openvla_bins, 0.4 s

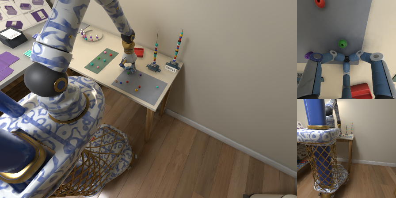R -120 -197 949, -5 54 84, -56 -71 43, 13, tips 0 -14 132, 13 8 132, -13 7 132. Base. Camera 1479, 6 -54 -84

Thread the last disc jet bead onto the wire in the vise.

128 126 126 128 128 128 0 128 128 128 128 128 128 128 128 128 128 128 128
